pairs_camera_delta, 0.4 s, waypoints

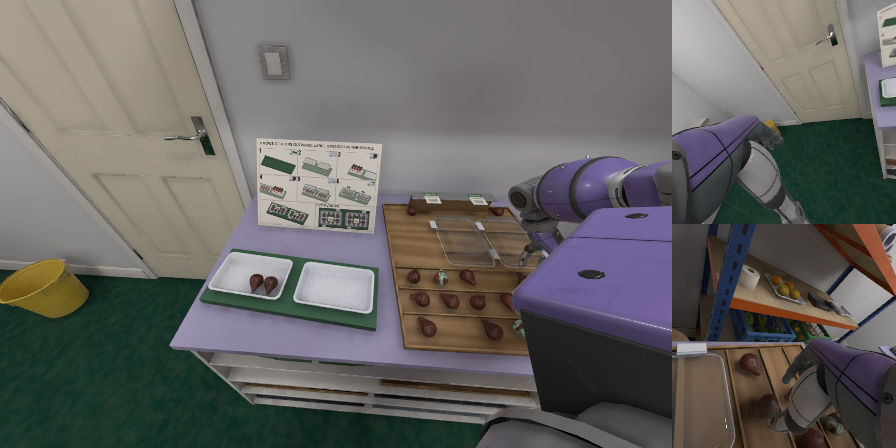R 527 122 607, 0 74 68, 65 52 -56, 29, tips 15 17 124, 15 77 126, 7 44 74, -10 41 66. L -546 211 32, 0 74 68, 57 56 -61, 96, tips 15 12 123, 21 -106 124, 4 -106 125, -13 -107 122. Base. Head -34 42. Camera 1358, 0 -74 -67

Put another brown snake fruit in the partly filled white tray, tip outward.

R: position x=+0 y=+26 z=+24 rotation rx=+0.0 ry=-0.7 rz=-0.7 grip=+1 thumb thumb_x=+0 thumb_y=-1 thumb_z=+0 index index_x=+0 index_y=+1 index_z=+0 middle middle_x=+0 middle_y=+0 middle_z=+0 ring ring_x=+0 ring_y=+0 ring_z=+0 | L: position x=+0 y=+0 z=+0 rotation rx=-0.3 ry=+0.1 rz=+0.0 | base forward=+0 left=+0 turn_left=+0.0 | head pan=+0.1 tilt=+0.0
